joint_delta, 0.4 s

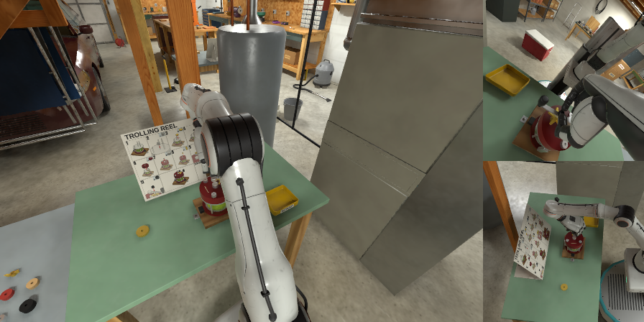R joints 13 33 73 -66 148 110, 533 -151 181, -3 2 -100, -100 7 3, 0, tips 24 50 155, 26 81 157, 9 62 98, -14 57 88, -30 57 79. Torso joints 444. Base. Camera 13 108 722, 64 -43 -63, -56 -83 0

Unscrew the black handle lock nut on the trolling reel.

R399374693461186339499t501508497i502492496m500500495r500501495l500502495 B500500500
